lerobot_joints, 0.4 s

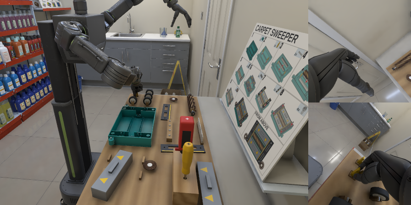R joints 65 33 -105 118 55 -40 3, 317 25 37, 0 -1 -100, 0 100 -1, 0, tips 13 31 104, 13 50 105, 5 37 60, -8 34 53, -17 33 49. L joints 134 36 -116 94 95 -68 56, 572 147 438, 0 0 -100, -100 0 0, 81, tips 13 10 103, 18 -89 104, 3 -90 105, -11 -90 102, -24 -88 86. Torso joints 820. Base. Camera 537 -1093 548, -8 89 -44, 100 10 1
{"right_j1.pos": 65.1, "right_j2.pos": 32.5, "right_j3.pos": -105.1, "right_j4.pos": 118.1, "right_j5.pos": 54.9, "right_j6.pos": -39.8, "right_j7.pos": 3.5, "right_grip.pos": 0, "right_thumb_x.pos": 12.8, "right_thumb_y.pos": 31.0, "right_thumb_z.pos": 104.3, "right_index_x.pos": 13.2, "right_index_y.pos": 49.6, "right_index_z.pos": 104.9, "right_middle_x.pos": 5.1, "right_middle_y.pos": 36.6, "right_middle_z.pos": 59.8, "right_ring_x.pos": -8.2, "right_ring_y.pos": 33.6, "right_ring_z.pos": 53.3, "right_little_x.pos": -17.4, "right_little_y.pos": 32.8, "right_little_z.pos": 48.5, "left_j1.pos": 134.3, "left_j2.pos": 35.8, "left_j3.pos": -115.9, "left_j4.pos": 94.2, "left_j5.pos": 94.7, "left_j6.pos": -68.1, "left_j7.pos": 56.2, "left_grip.pos": 100, "left_thumb_x.pos": 12.6, "left_thumb_y.pos": 10.3, "left_thumb_z.pos": 103.3, "left_index_x.pos": 17.7, "left_index_y.pos": -89.0, "left_index_z.pos": 104.3, "left_middle_x.pos": 3.4, "left_middle_y.pos": -89.5, "left_middle_z.pos": 105.2, "left_ring_x.pos": -10.5, "left_ring_y.pos": -90.1, "left_ring_z.pos": 102.1, "left_little_x.pos": -23.7, "left_little_y.pos": -87.9, "left_little_z.pos": 85.7, "t1.pos": 820.4, "forward.pos": 0.0, "left.pos": 0.0, "turn_left.pos": 0.0}

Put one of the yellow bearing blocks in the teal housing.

{"right_j1.pos": 73.0, "right_j2.pos": 34.6, "right_j3.pos": -102.3, "right_j4.pos": 126.0, "right_j5.pos": 61.4, "right_j6.pos": -44.6, "right_j7.pos": 6.6, "right_grip.pos": 0, "right_thumb_x.pos": 13.5, "right_thumb_y.pos": 37.7, "right_thumb_z.pos": 102.2, "right_index_x.pos": 14.2, "right_index_y.pos": 42.6, "right_index_z.pos": 103.1, "right_middle_x.pos": 5.1, "right_middle_y.pos": 36.7, "right_middle_z.pos": 56.3, "right_ring_x.pos": -8.2, "right_ring_y.pos": 33.6, "right_ring_z.pos": 51.3, "right_little_x.pos": -17.4, "right_little_y.pos": 32.9, "right_little_z.pos": 45.6, "left_j1.pos": 134.4, "left_j2.pos": 35.8, "left_j3.pos": -115.8, "left_j4.pos": 94.1, "left_j5.pos": 94.8, "left_j6.pos": -68.2, "left_j7.pos": 56.1, "left_grip.pos": 100, "left_thumb_x.pos": 12.6, "left_thumb_y.pos": 10.3, "left_thumb_z.pos": 103.3, "left_index_x.pos": 17.7, "left_index_y.pos": -89.0, "left_index_z.pos": 104.3, "left_middle_x.pos": 3.4, "left_middle_y.pos": -89.5, "left_middle_z.pos": 105.2, "left_ring_x.pos": -10.5, "left_ring_y.pos": -90.1, "left_ring_z.pos": 102.1, "left_little_x.pos": -23.7, "left_little_y.pos": -87.9, "left_little_z.pos": 85.7, "t1.pos": 819.5, "forward.pos": 0.0, "left.pos": -0.1, "turn_left.pos": 0.0}
